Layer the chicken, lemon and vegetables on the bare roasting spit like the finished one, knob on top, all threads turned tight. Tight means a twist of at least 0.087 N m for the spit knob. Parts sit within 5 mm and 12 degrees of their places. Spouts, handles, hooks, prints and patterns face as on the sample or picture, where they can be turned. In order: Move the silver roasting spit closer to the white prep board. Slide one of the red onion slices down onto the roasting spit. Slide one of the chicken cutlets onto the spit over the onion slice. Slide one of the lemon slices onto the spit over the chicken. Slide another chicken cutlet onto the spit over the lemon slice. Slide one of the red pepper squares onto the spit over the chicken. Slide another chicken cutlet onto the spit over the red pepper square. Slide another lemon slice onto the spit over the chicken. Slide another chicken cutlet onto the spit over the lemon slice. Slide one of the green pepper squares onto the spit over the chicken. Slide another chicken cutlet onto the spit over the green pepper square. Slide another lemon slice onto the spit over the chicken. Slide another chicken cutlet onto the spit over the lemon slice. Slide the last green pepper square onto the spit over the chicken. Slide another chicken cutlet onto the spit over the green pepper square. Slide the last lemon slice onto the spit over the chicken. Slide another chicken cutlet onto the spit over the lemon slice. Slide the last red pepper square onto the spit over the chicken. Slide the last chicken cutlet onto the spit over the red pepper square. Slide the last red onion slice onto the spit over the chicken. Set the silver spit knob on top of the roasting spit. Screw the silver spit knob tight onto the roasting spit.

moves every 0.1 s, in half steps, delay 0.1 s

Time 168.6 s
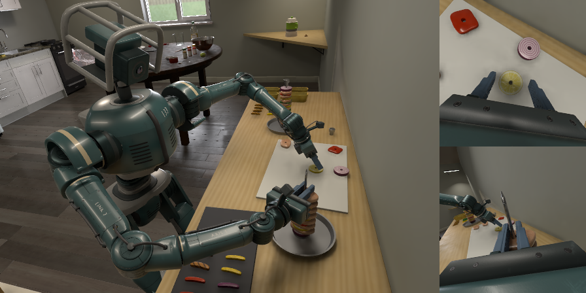C529 R557630412574502568568499426014e445622357 L592665493550586497496500400070e523594552

L504534502501500502496
L504534499500500500500e511500491
L503526500500500500497e508496494
L503514500
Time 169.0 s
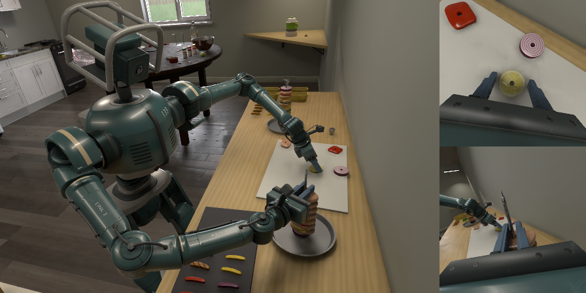C529 R557630412574502568568499426014e445622357 L592671493550586498495500400063e525594550

L502506499500500500497
hold
hold
L503504500500500500497
